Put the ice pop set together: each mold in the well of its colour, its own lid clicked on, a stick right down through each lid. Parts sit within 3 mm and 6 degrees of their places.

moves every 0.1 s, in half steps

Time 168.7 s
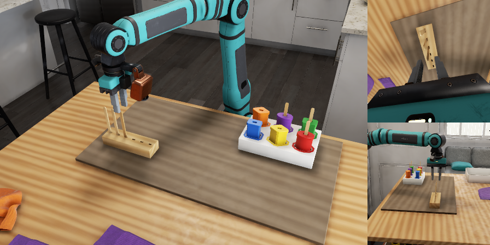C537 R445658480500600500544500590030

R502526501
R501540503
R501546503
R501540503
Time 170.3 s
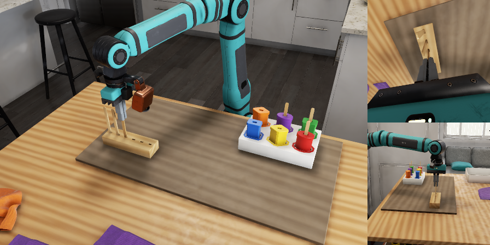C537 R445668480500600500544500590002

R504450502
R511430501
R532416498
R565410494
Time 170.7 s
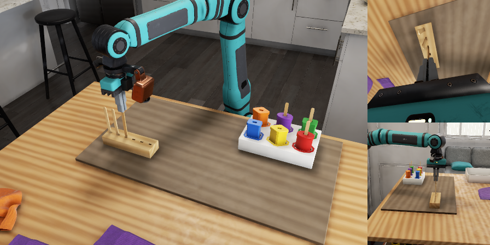C537 R446660480500600500544500590002

R600414491
R626422488
R640434486
R648444484
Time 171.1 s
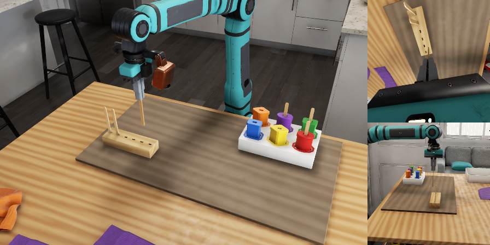C537 R465647478500600500544500590002

R651452483
R653456484
R655462485
R656466485
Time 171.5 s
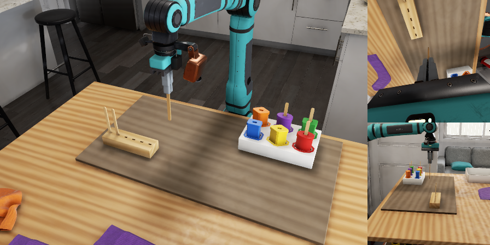C537 R485641475499600500544500590002

R656470485
R656472485
R656474485
R659476485
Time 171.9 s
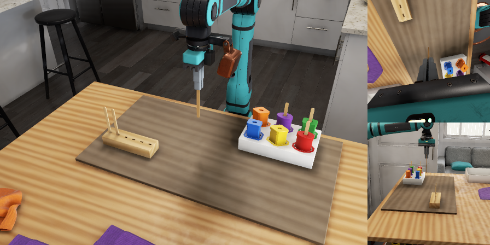C537 R508637472499600500545500590002

R659480485
R659484485
R659488485
R659490485
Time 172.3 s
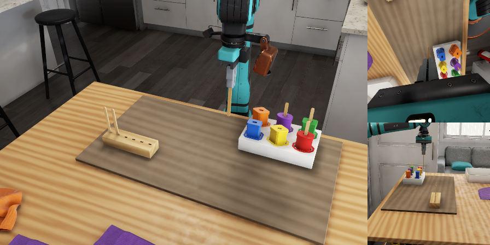C537 R535634469499600500544500590002

R659494485
R659500485
R652510485
R642520487
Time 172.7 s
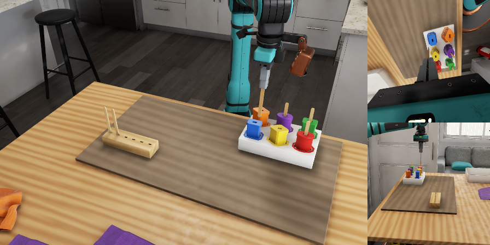C537 R558634466499600500544500590002

R616528490
R584532492
R549530495
R525524499
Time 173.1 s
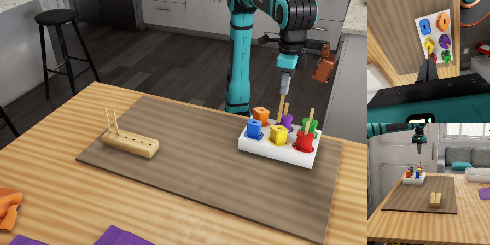C537 R571639465500600500544500590002

R511516501
hold
R501504503
hold
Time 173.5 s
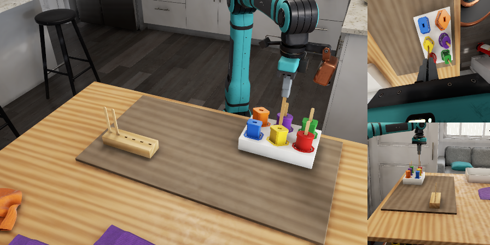C537 R572641465500600500544500590002

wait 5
R498496504
hold
hold
R498510504
R500522504
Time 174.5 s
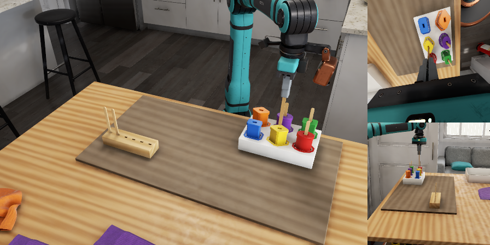C537 R571641465500600500544500590002

R500530504
R501528503
R500528504
R499532502
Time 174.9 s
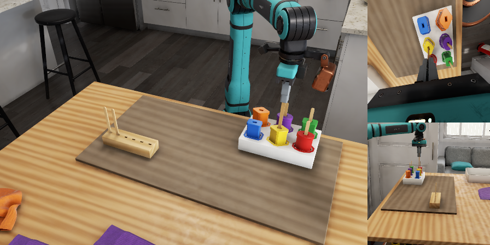C537 R571646465500600500544500590002

R498550504
R499570502
R500586504
R501592503
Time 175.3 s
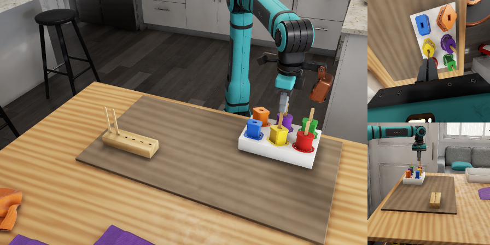C537 R571656465500600500544500590002

R500584504
R501570503
R498550504
R499534502
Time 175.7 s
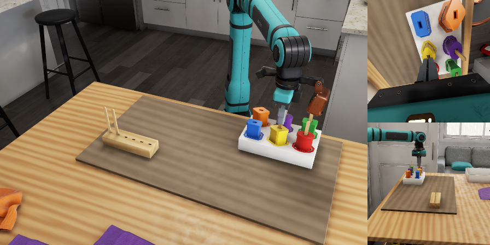C537 R571665465500600500544500590002

hold
hold
hold
R501510503500500500516
hold
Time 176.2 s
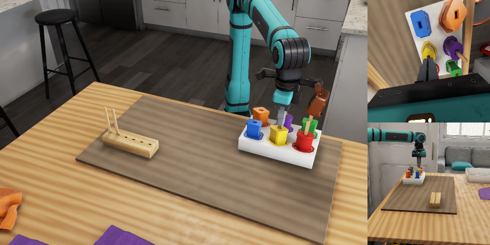C537 R571667465500600500544500590010

R501506503
hold
R498492504
R499478502
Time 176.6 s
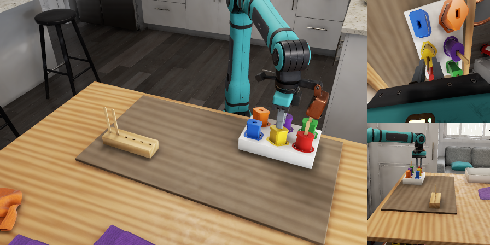C537 R571668465500600500544500590018

R499460502
R496432503
R487412505
R455408509
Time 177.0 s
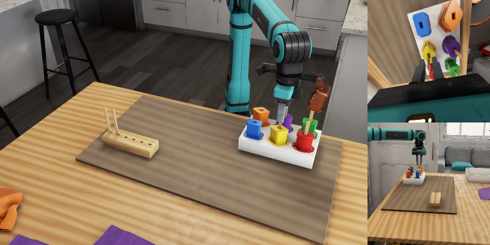C537 R571662465500600500544500590018

R420416514500500500512
R387432518
R367448522
R357460523
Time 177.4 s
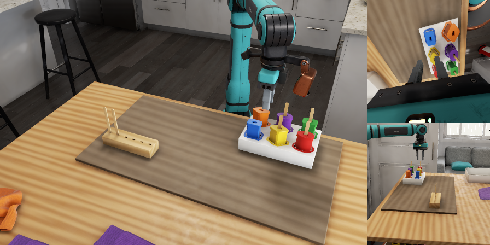C537 R557649467501600500544500590030

R351470523
R348476523
R345482524
R345486524
